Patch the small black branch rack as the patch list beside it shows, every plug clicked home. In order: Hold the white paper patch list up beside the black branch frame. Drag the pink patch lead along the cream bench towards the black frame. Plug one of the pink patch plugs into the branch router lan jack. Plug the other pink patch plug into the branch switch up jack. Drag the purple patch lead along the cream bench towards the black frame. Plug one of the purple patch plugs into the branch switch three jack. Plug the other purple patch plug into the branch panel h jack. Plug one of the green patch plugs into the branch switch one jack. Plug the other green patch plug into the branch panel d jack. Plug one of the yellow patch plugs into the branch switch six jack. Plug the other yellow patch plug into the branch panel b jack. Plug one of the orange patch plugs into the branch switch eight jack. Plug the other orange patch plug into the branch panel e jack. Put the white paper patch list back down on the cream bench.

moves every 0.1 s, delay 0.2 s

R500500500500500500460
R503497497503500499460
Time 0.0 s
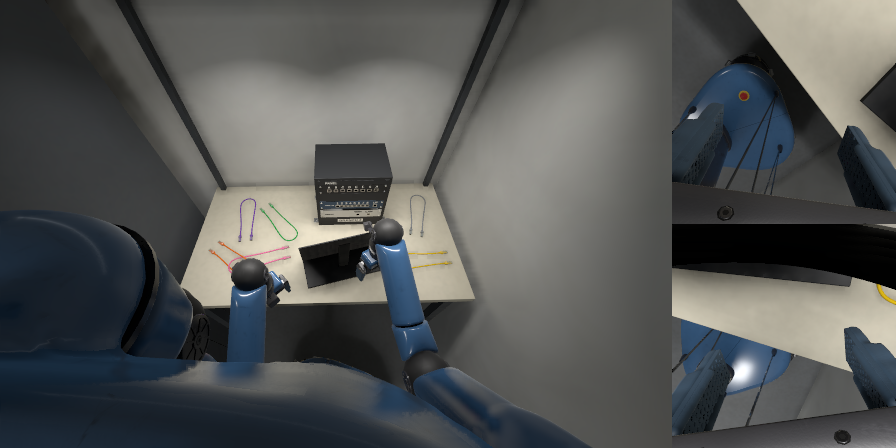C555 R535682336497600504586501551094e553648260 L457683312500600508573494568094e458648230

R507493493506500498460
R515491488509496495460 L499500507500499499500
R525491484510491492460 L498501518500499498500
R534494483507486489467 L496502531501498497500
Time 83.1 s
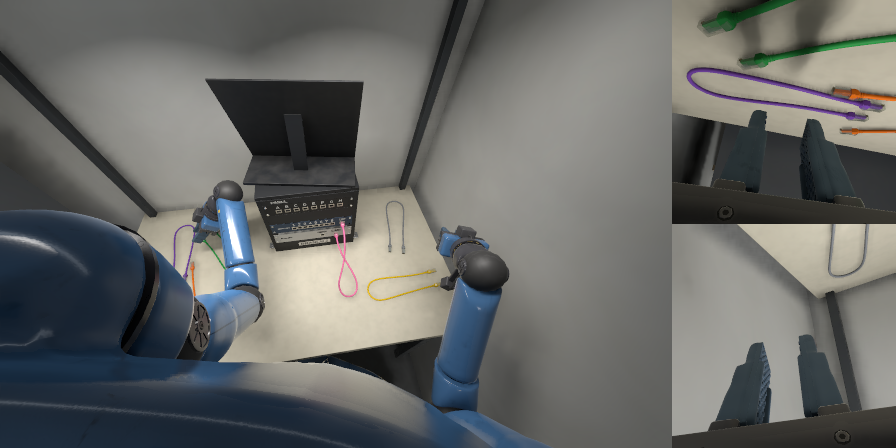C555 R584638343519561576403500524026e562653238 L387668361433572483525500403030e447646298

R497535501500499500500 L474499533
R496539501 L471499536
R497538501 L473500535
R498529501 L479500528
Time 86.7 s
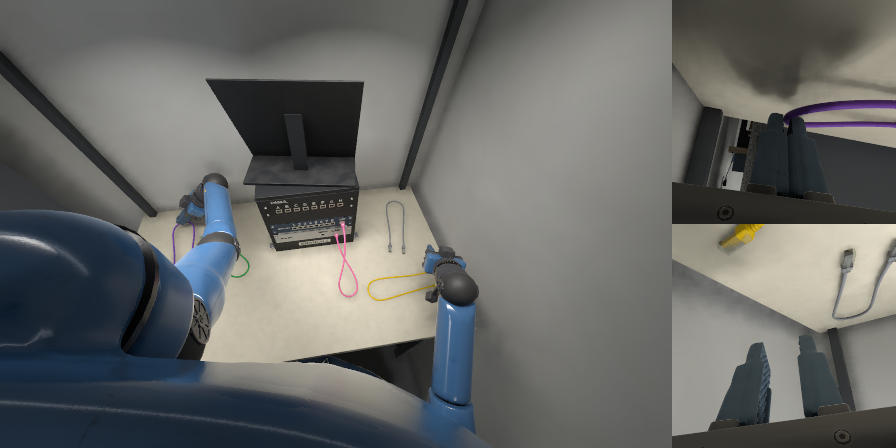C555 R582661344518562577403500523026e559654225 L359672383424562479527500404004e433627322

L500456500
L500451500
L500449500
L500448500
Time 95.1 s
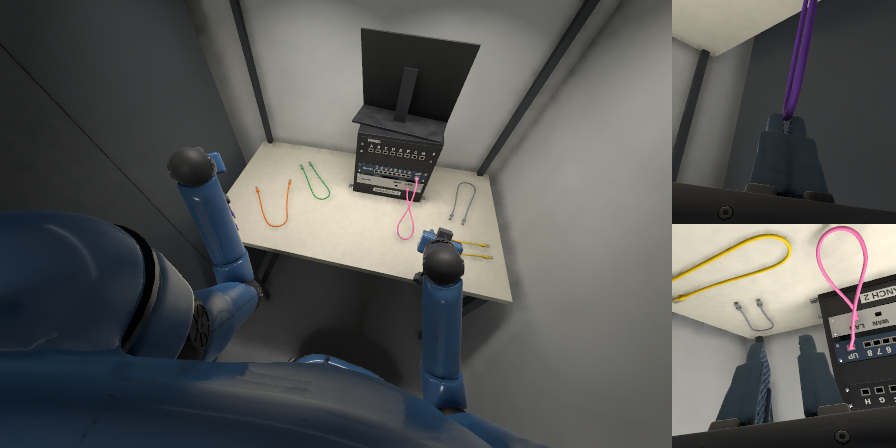C555 R579645346534562571410500543026e560653238 L415613384466562571410500456004e446644301

R501503499 L516499506500507500500
R501504499500499500500 L522499509500510500500
R501505499500498500500 L529500511500514500500
R501506499500498500500 L536500513500517500500
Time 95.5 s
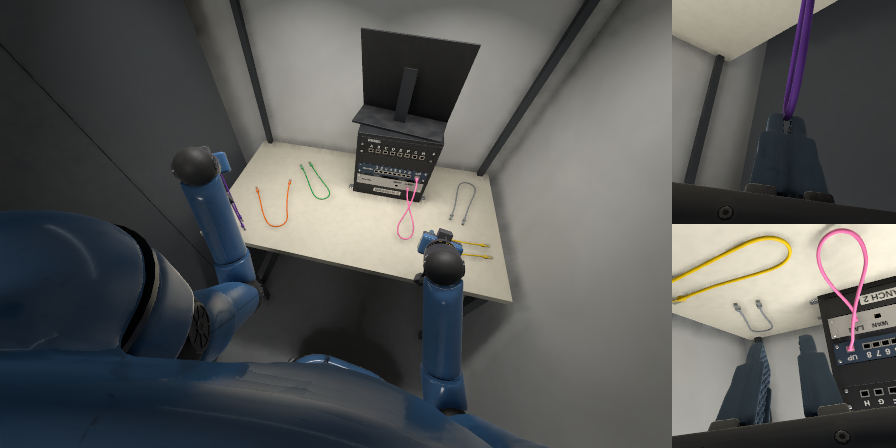C555 R579646346533562571409500542026e560653237 L421613386473562574406500465004e448644301

R502507499500497500500 L543500516500519500500
R502508500500497500500 L548500518500522500500
R502509499500497500500 L552500518500524499500
R502509499500496500500 L554501518500524499500
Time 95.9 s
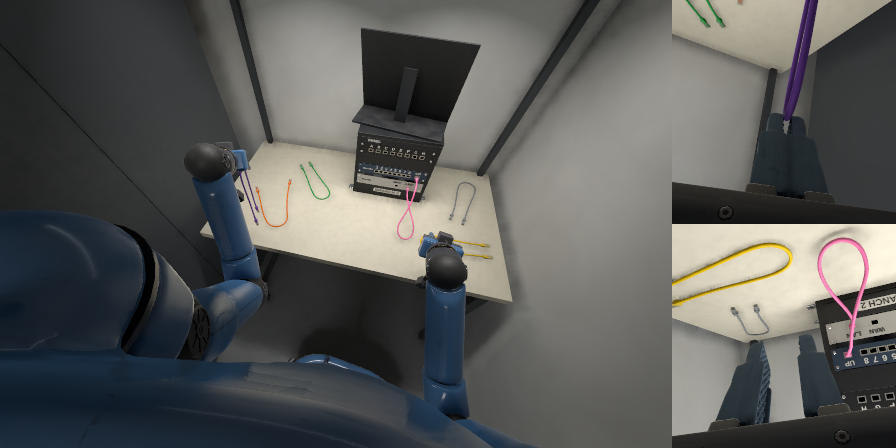C555 R580650346530562573407500538026e560654234 L443613394499562579400500499004e450644304

R501509499500496500500 L554501518500525500500
R501508499500497500500 L553500517501525500500
R502509499500497500500 L553500517500524499500
R502509499500496500500 L554500517500525499500
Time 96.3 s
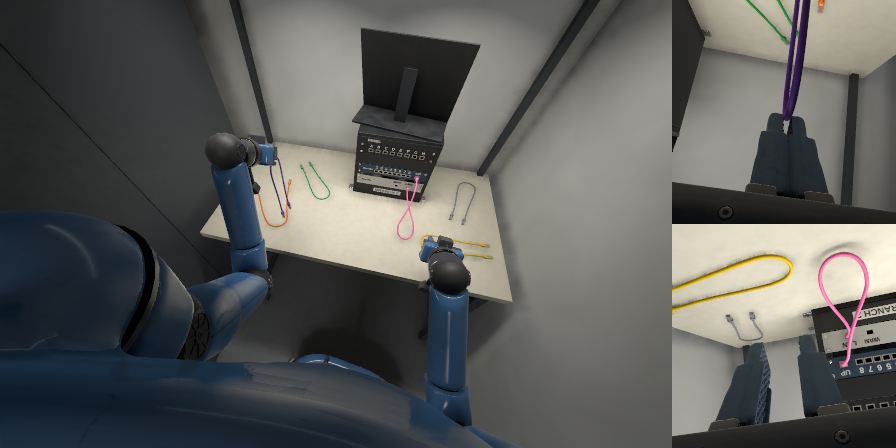C555 R580654345526562574405500533026e560654231 L467614402528562574407500536004e453641309

R502509499500496500500 L553500516500525500500
R502509499500497500500 L552500515500524500500
R501508499500497500500 L550501511500522500500
R501507499500497500500 L546502506501520500500
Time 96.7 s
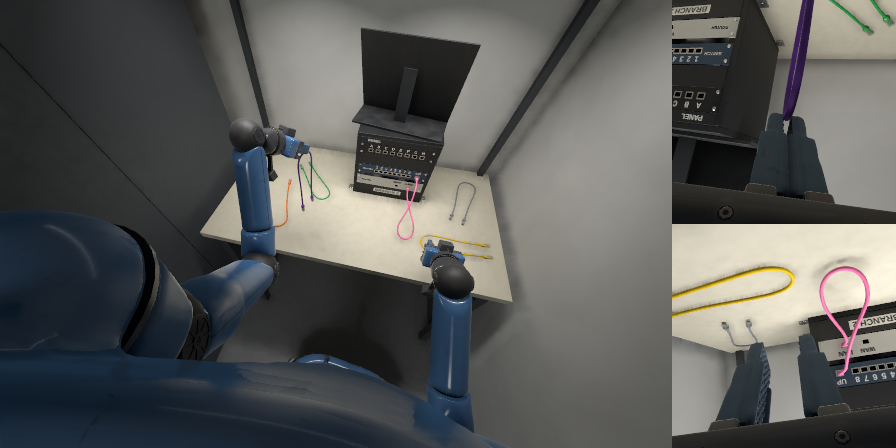C555 R581658345522562576404500527026e560654228 L490614409553562558426500567004e458635317

R501506499 L541504499501517499500
R501505499500498500500 L537506493500514499500
R500503499 L533507487500511500500
R500502499 L529508482500508500500
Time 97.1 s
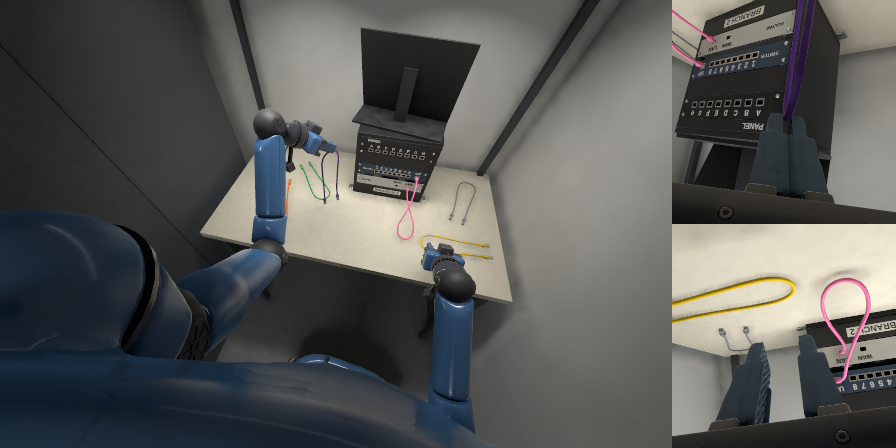C555 R582661345519562576403500524026e560654226 L508617408566561544445500583004e463632321

R500501499500499500500 L526511475500505500500
L522513470
L520514467
L519516467
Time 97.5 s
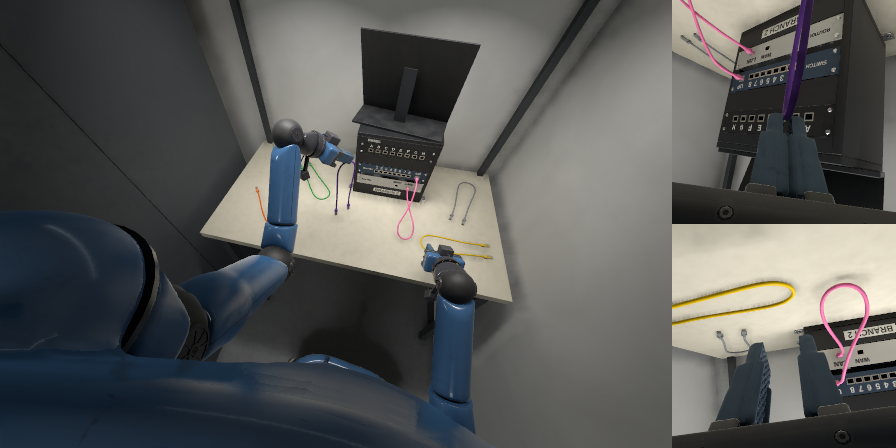C555 R582661345518562576403500523026e559654226 L519621398568561540450500587004e467637315

R500500500 L519517467
L519519467
L519521468
L518523469
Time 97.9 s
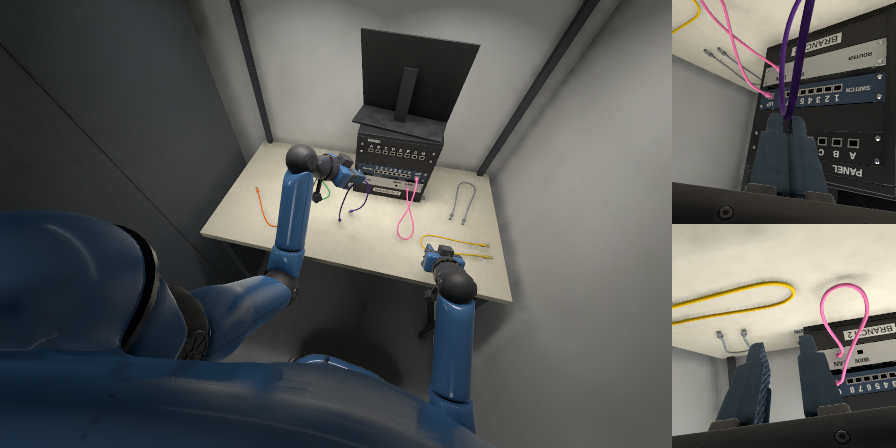C555 R582662345518562576403500523026e559654226 L527629383568561540450500586004e469644301

L517525470
L517528470
L516530472
L514531474
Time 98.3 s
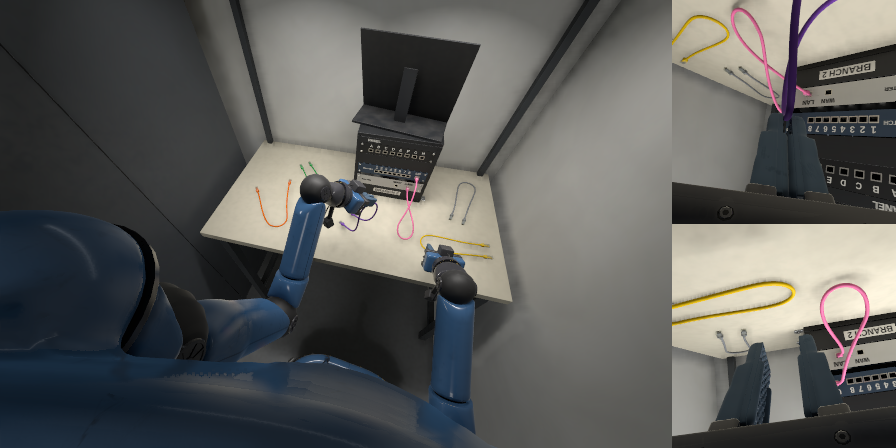C555 R582662345518562576403500523026e559654226 L535640370568561540450500586004e468650286

L513533476
L513535478
L511536481
L509536484
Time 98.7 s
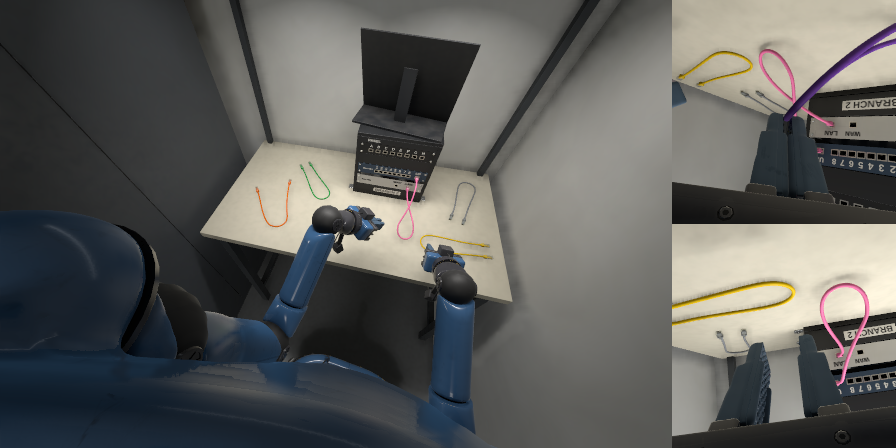C555 R582662345518562576403500523026e559654226 L542657358568561540450500587004e464653273

L508535486
L507532488
L505528491
L503524493
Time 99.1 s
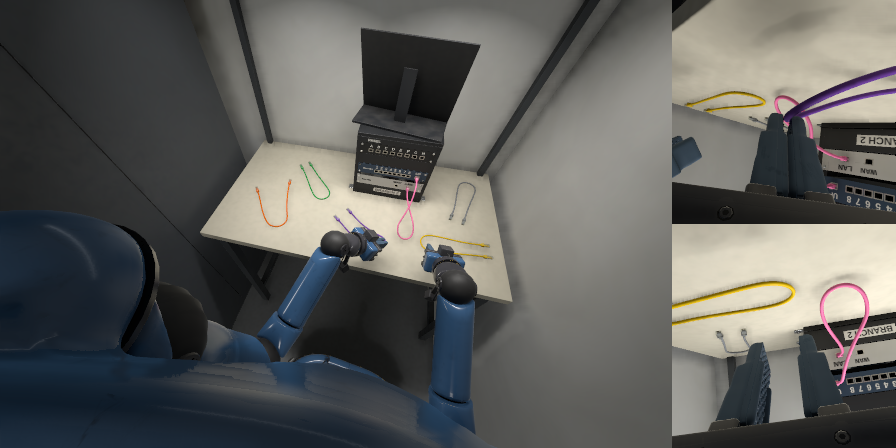C555 R582661345518562576403500523026e560654226 L545671352568561540450500587004e460654266

L502519494
L502514496
L501510498
L501506499
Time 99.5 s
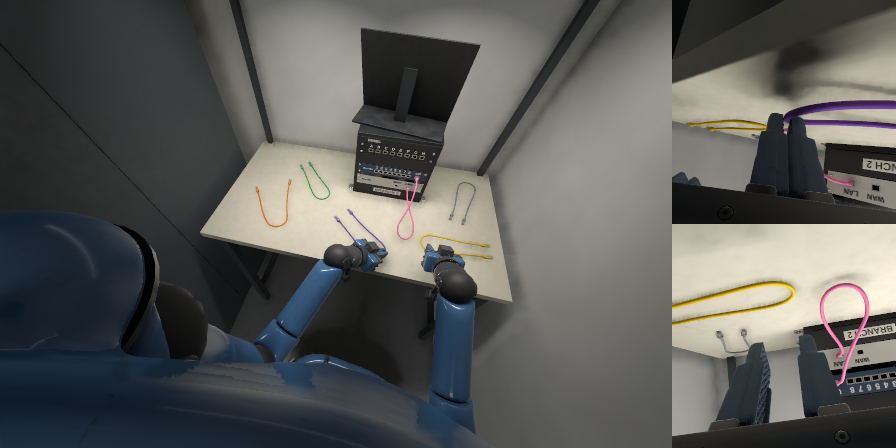C555 R582662345518562576403500523026e560654226 L546681350568561540450500587004e458654263

hold
L500501500
hold
hold
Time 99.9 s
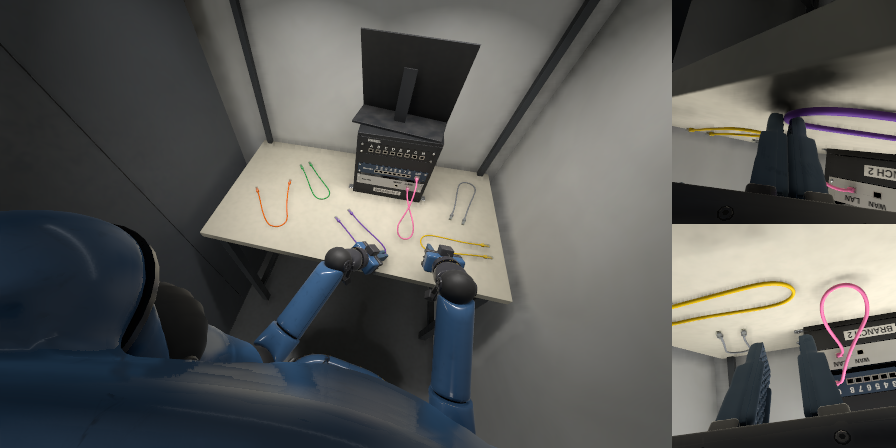C555 R582662345518562576403500523026e559654226 L547682350568561540450500587004e458654263

L500499500500500500516
hold
hold
hold
hold
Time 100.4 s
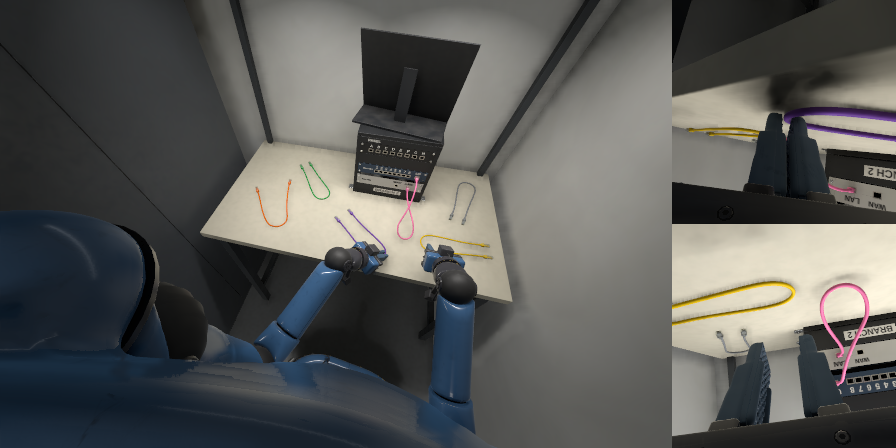C555 R582662345518562576403500523026e559654226 L547682350568561540450500587020e458654263

hold
L500499500500500500506
L500492500
R500499500 L499484500
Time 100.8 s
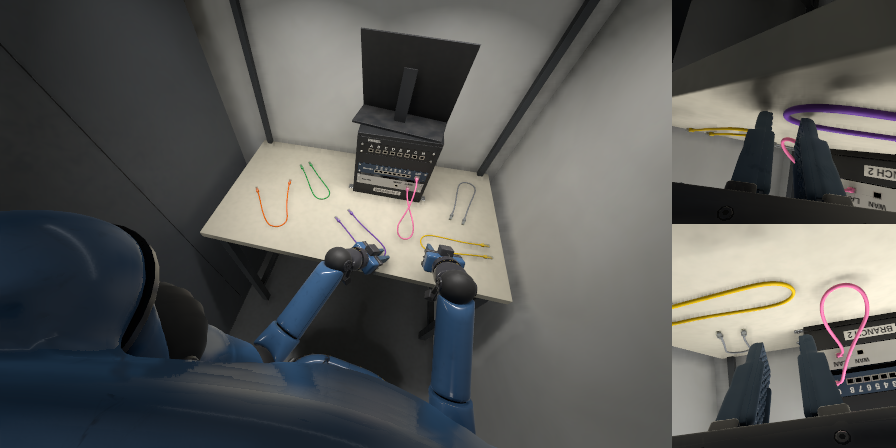C555 R582662345518562576403500523026e559654226 L547681350568561540450500587026e458654263

R498497502500499500500 L497477503500496500500
R496493505500496500500 L494474507499492501500
R492487510501493500500 L489480513499485501500
R489482515501491500500 L485490518498477502500
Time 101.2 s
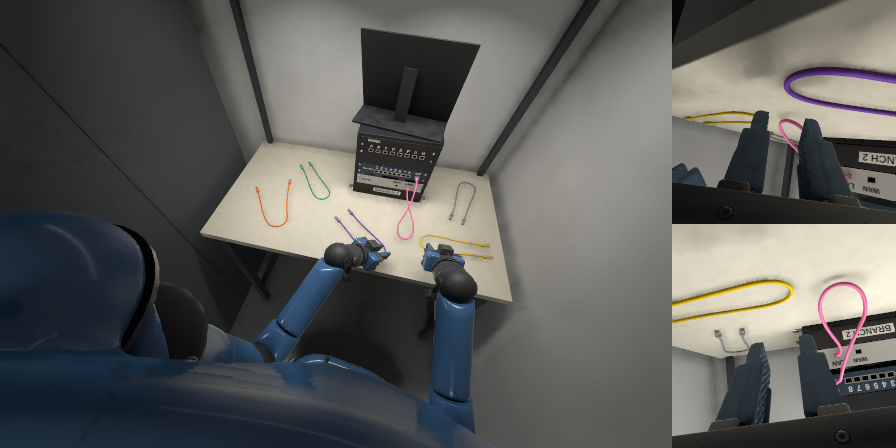C555 R580659346515562577402500519026e560654228 L544671352564562545442500582026e459654264

R487481518500489500500 L482496520498474502500
R487482520500489500500 L481497521498473502500
R487483522500489500500 L480499520498472502500
R487483523500489500500 L480498520498472501500
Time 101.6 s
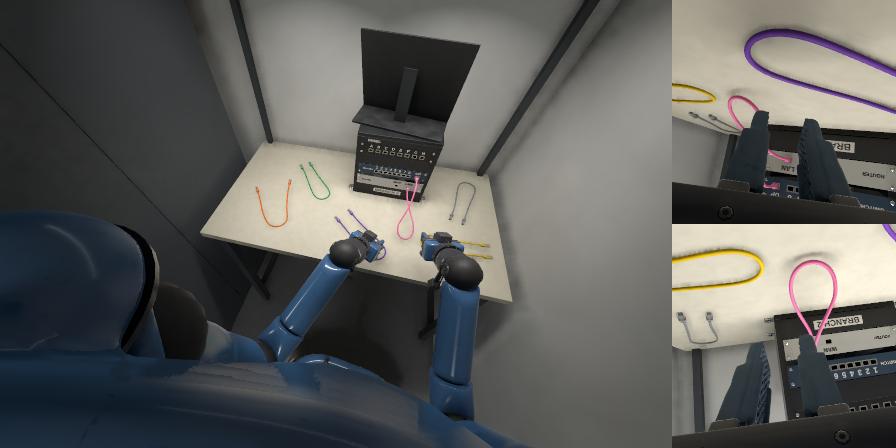C555 R575651355503561579400500503026e561653237 L536669361540566564415500552026e461654266

R488485523500489501500 L480498519497472501500
R488487524500489501500 L480499518497472501500
R489487526500489500500 L480499518497472501500
R489488527500489500500 L480498517497472500500
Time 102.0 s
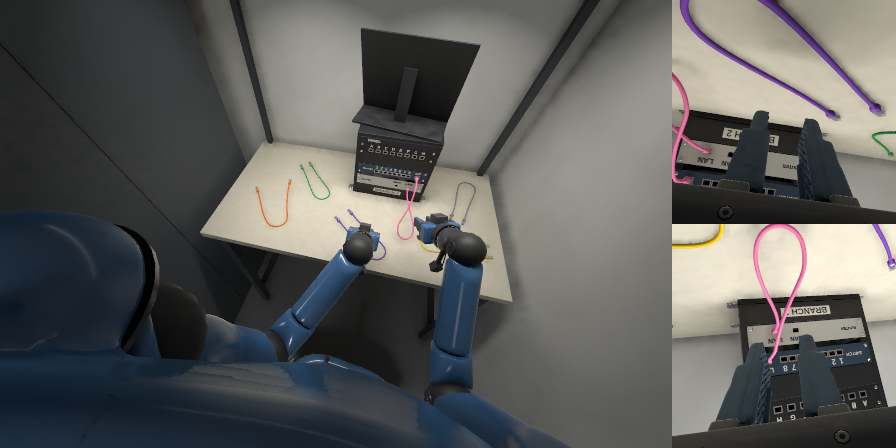C555 R569645366489561578401500486026e564651251 L527669369509569572401500512026e467653272

R488489528500489500500 L481498516497472500500
R488490528500489500500 L481499515497472500500
R488490529500490500500 L481498514497473499500
R489491528500490500500 L482498513497474499500
